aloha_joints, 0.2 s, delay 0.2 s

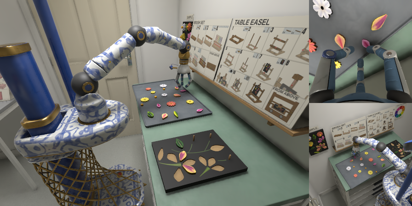R joints -26 53 -7 59 6 68 2, 618 231 70, -1 0 -100, 96 29 0, 35, tips 0 -26 146, 22 13 147, -22 13 146. Torso joints 528. Base. Camera 260 -673 470, 14 86 -49, 98 -20 -6
[-0.446, 0.933, -0.116, 1.030, 0.108, 1.187, 0.036, 0.25, 0.000, -0.026, 0.146, 0.022, 0.013, 0.147, -0.022, 0.013, 0.146, 0.528, 0.000, 0.000, 0.000]

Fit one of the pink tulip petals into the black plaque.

[-0.458, 0.982, -0.112, 0.975, 0.110, 1.186, 0.054, 0.25, 0.000, -0.026, 0.146, 0.022, 0.013, 0.147, -0.022, 0.013, 0.146, 0.528, 0.000, 0.000, 0.000]
